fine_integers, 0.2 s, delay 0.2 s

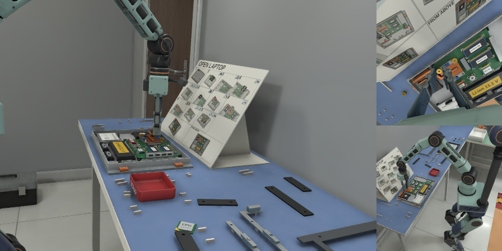R 570 -87 45, 0 0 -100, -62 -78 0, 20. Base. Camera -89 -987 329, 65 73 -23, 76 -65 7
57019,-8720,4481,29663,-10340,70,1987,0,0,0

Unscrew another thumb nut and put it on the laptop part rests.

57031,-8713,4469,21681,-22801,95,1989,-6,-9,0
